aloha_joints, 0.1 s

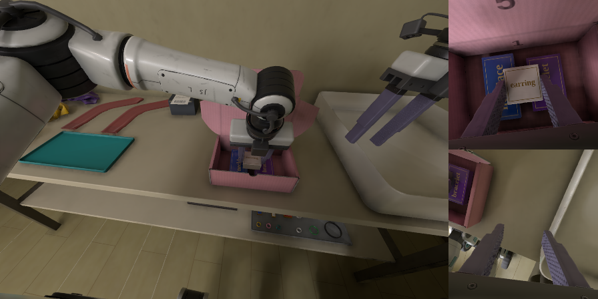R joints 114 51 -93 86 -67 101 -154, 482 -274 162, -1 17 -99, 20 -96 -17, 60. L joints 110 8 -103 97 -93 78 -89, 485 -23 51, 37 1 -93, 3 -100 0, 53. Torso joints 195. Base. Head 9 43. Camera 152 12 390, 72 11 -68, 15 -99 0
[1.924, 0.146, -1.790, 1.697, -1.630, 1.363, -1.547, 0.42, 1.997, 0.894, -1.629, 1.493, -1.176, 1.765, -2.682, 0.47, 0.195, 0.000, 0.000, 0.000, 0.151, 0.752]

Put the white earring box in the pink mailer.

[1.923, 0.145, -1.791, 1.697, -1.632, 1.363, -1.545, 0.53, 1.997, 0.894, -1.629, 1.493, -1.176, 1.765, -2.682, 0.47, 0.195, 0.000, 0.000, 0.000, 0.150, 0.752]
